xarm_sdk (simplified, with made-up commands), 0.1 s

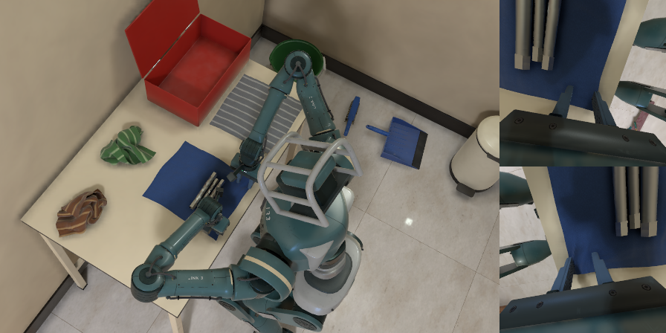R 282 -116 14, -1 9 -100, 100 2 0, 34. L 288 89 14, 0 -11 -99, -100 0 0, 36. Base. Camera -59 686 1758, 18 -44 -88, -86 -50 7
right.set_servo_cartesian([282.2, -115.6, 14.1, -179.7, -5.0, 91.1])
right.set_gripper_position(264)
left.set_servo_cartesian([288.2, 88.9, 14.4, -179.8, -6.3, -90.2])
left.set_gripper_position(281)
base.move(0.0, 0.0, 0.0)

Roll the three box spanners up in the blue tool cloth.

right.set_servo_cartesian([282.2, -115.7, 11.1, -179.5, -5.6, 91.1])
right.set_gripper_position(241)
left.set_servo_cartesian([289.0, 88.5, 12.4, -179.3, -6.5, -90.2])
left.set_gripper_position(242)
base.move(-0.2, 0.0, 0.0)
